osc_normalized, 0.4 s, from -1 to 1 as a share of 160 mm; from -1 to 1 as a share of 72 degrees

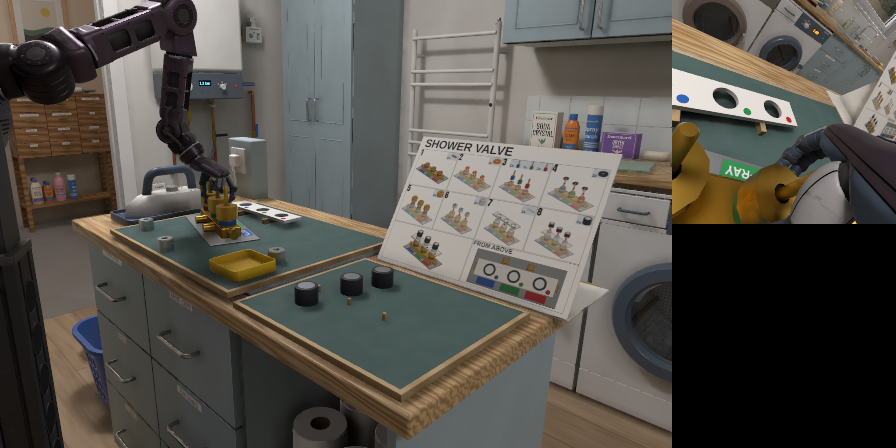R 238 -482 88, 0 0 -100, -26 -96 0, 46, tips 13 11 105, 20 70 105, 5 70 105, -8 34 52, -17 33 47. Base. Camera -1058 -428 372, 93 -26 -27, -27 -96 0

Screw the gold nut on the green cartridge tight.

[-0.002, -0.008, -0.002, -0.003, 0.001, -0.159, 0.23, 0.000, 0.000, 0.000, 0.000, 0.000, 0.000, 0.000, 0.000, 0.000, 0.001, -0.001, -0.019, -0.002, 0.000, -0.008, 0.000, 0.000, 0.000]
